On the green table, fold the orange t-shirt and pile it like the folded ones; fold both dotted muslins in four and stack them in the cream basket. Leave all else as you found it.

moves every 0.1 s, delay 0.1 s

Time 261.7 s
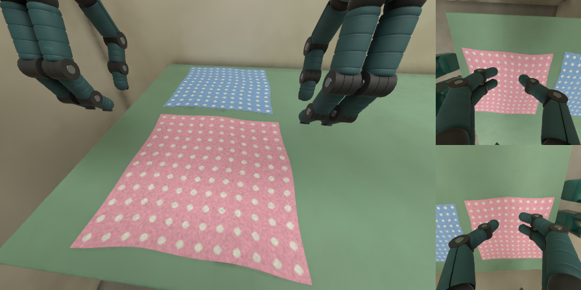C545 R528523294500600500488500401033t500475645i512525646m488525646e599450273 L464523301500600500512500599036t500527646i512474646m488474647e395444285 E507546

R499526499 L499526499m500500499e503511504
R499525500 L500525499
R499523500 L500523499
R500522499500499499500 L500522499
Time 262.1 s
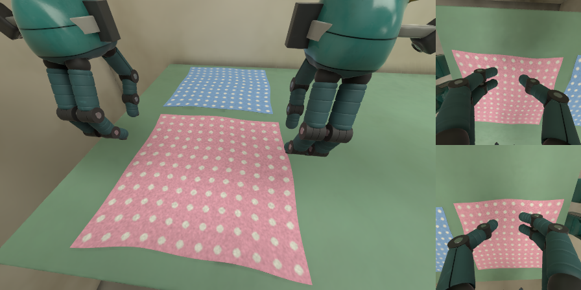C545 R527535294500600500488500401035t500473645i512526646m488525646e598457275 L464535301500600500512500599036t500527645i512474646m488474646e396450287 E507546

R499520500e496508502 L499520500
R500519500 L500518500
R500517500 L500517500
R500516499 L500517500
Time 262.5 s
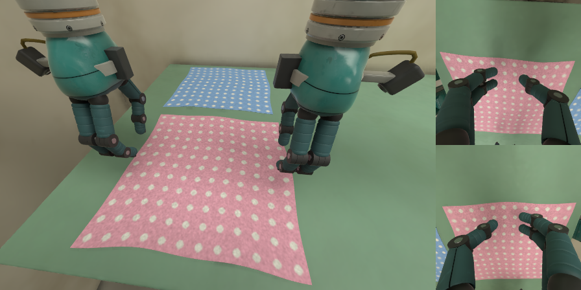C545 R527545294501600500488500401035t500473645i512526646m488525646e596463275 L464545301500600500512500599036t500527645i512474646m488474646e398456288 E507546

R500515500 L500515500
R500514500 L500513500
R500513500 L500512500
R500510500 L500511500
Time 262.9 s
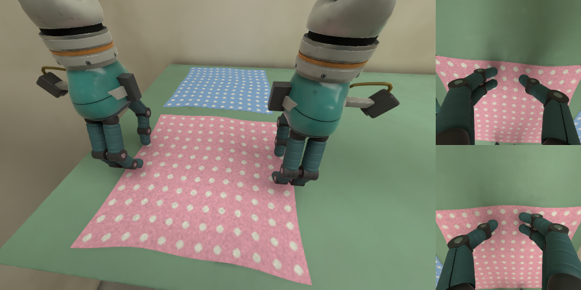C545 R527551294501600500488500401035t500473645i512526646m488525646e595466276 L464551301500600500512500599036t500527645i512474646m488474646e398459288 E507546

R500508500 L500509500
R500506500 L500506500
R500504500 L500503500
Rm500501501 L500503500
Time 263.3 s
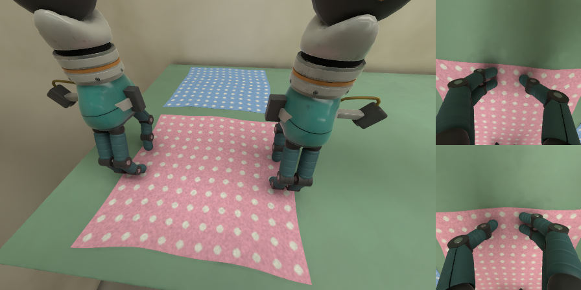C545 R527554294500600500488500401035t500473645i512526646m488525646e594468276 L464554301500600500512500599036t500527645i512474646m488474646e399462289 E507546

Rt500499501i500501501 Li500500501m500500501
Lt500500501
hold
Rt500503501i500497501m500497501 Lt500497501i500503501m500503501
R500504500499500500500t500504500i500496500m500496500 L500503500499500500500t500495500i500505500m500505500
R500504500498500500500t500505500i500495500m500495500 L500503500498500500500t500494500
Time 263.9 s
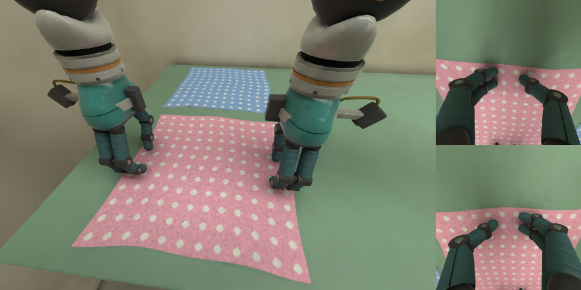C545 R527554294500600500488500401033t500474646i512525647m488525647e595468276 L464554301500600500512500599034t500526646i512475647m488475647e399462289 E507546

R501504500t500505500i500495500m500495500 Lt500494500i500505500m500505500
Ri500495500m500495500 Lt500494500i500505500m500505500
R501504498499500500500t500504500i500495500m500495500 Lt500494500i500505500m500505500
Rt500504500i500495500m500495500 Lt500493499i500505500m500505500
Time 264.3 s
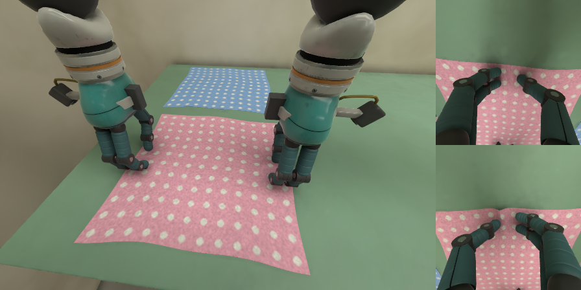C545 R527554294500600499488499401023t500479645i512519646m488519647e594468276 L464554302500600499512501599025t500523646i512481647m488481647e399462289 E507546

Rt500504500i500495500m500495500 Lt500493499i500505500m500505500
Rt500504500i500495500m500495500 Lt500493499i500505500m500505500
Rt500499500i500495500m500495500 Li500505500m500505500
Ri500495500m500495500 Lt500495500i500505500m500505500
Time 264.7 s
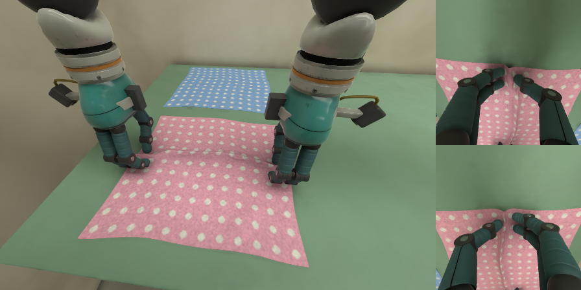C545 R527554294500600499488499401014t500482645i512514646m488514647e595468276 L464554301500600499512501599013t500517645i512487646m488487647e399462289 E507546

R501504499499500500500i500496500m500495500 Lt500496500i500505500m500505500
Ri500496500m500495500 Lt500496500i500505500m500505500
Rt500498501i500496500m500495500 Lt500495500i500505500m500505500
Ri500496500m500495500 Lt500495500i500505500m500505500
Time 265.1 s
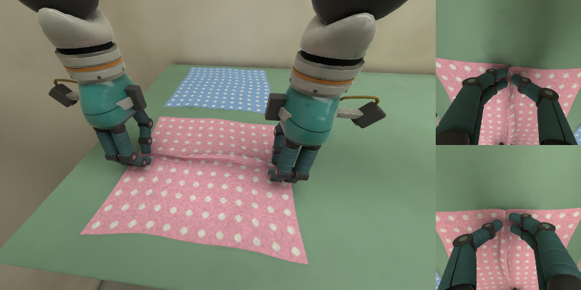C545 R527554294499600498488498401010t500481644i512508646m488509646e595469276 L464554301500600499512501599002t500512645i512493646m488493647e399462289 E507546

Ri500496500m500496500 Lt500495500i500505500m500505500
Ri500496500m500496500 Lt500495500i500505500m500505500
Ri500496501m500496501 Lt500496500i500506500
Ri500496501m500496501 Lt500494498i500504498m500504498
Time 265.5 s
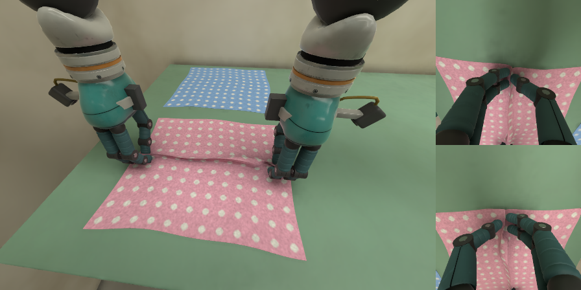C545 R527554294499600499488499401005t500481645i512503646m488504646e595469276 L464554301500600499512501599000t500511647i512495648m488496648e399462289 E507546

Rt500500501i500501500m500500499 Lt500490496i500507497m500508497
Rt500505499i500498498m500498498 Lt500488495i500508496m500509496
Rt500508498i500496498m500496498
hold
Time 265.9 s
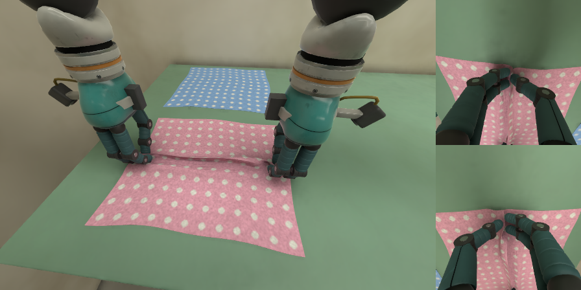C545 R527554294500600499488499401000t500484644i512501645m488501645e595469276 L464554301500600499512501599000t500511647i512495647m488496648e399462289 E507546

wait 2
Rm500496498
Rt500506498i500495498m500495498 Lt500487495i500509496m500510496
Rt500510497i500493497m500493497 Lt500484493i500512495m500512495
R501503499i500492496 Li500512494m500512494
R501500499t500510496 L499501499m500512494
R501497499t500510496m500493496 L499498499
R501492499 L499493500e499492500
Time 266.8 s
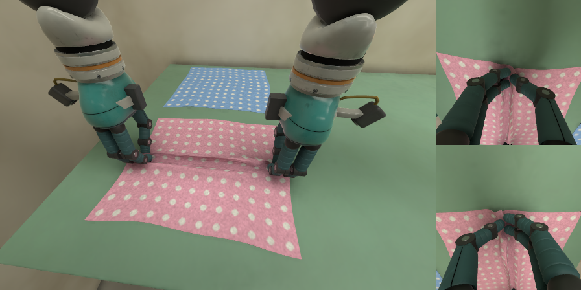C545 R527554294500600498488498401000t500489643i512497644m488498644e595468276 L464554301500600498512502599000t500510646i512496647m488497647e399462289 E507546

R500488499t500506498i500495498m500495498 L499488500
R500488500501500500500 L500487499500500500500
R500488500 L500488500501500500500
R500488500t500506498i500495498m500495498 L499488500
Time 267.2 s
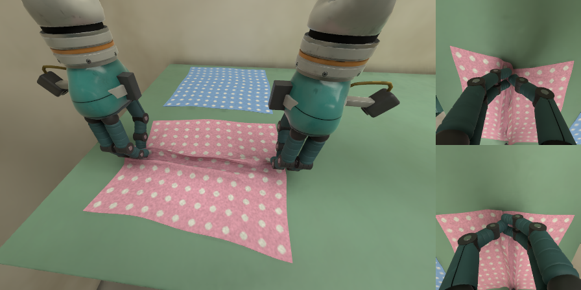C545 R527549294500600499488499401000t500490643i512496644m488496644e596466276 L464549301500600499512501599000t500509646i512498646m488497647e398458289 E507546

R500488500i500494498 L499488500
R500488500i500498498m500498498 L500488500
R500489499500500500500t500507498 L500489500500500500500
R500491499t500504499i500500499m500500499 L499491499
